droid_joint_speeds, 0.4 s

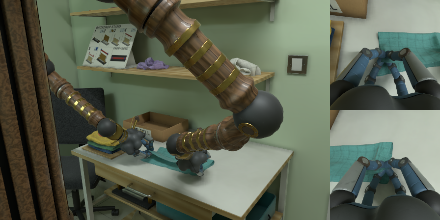R joints 64 49 -138 102 -25 -51 -122, 611 -141 40, 76 15 -63, -41 -65 -64, 5, tips 0 -13 174, 10 -3 172, 1 12 173, -9 2 173. L joints 53 56 -142 102 -25 -57 -108, 601 137 40, 76 -16 -63, 40 -65 65, 2, tips 0 11 176, 10 2 174, 1 -10 175, -10 -2 175. Torso joints 521. Base. Camera -357 -725 617, 76 59 -28, 61 -79 -4

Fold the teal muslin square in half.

[0.01, -0.01, -0.02, 0.00, -0.02, 0.00, 0.01, 1.00, 0.000, -0.002, 0.003, 0.005, 0.000, 0.004, 0.000, 0.002, 0.004, -0.003, 0.000, 0.003, 0.00, -0.01, -0.01, 0.00, -0.02, 0.00, 0.01, 1.00, 0.000, 0.023, 0.019, 0.032, 0.001, 0.028, -0.001, -0.032, 0.026, -0.032, 0.001, 0.029, 0.000, 0.000, 0.000, 0.000]
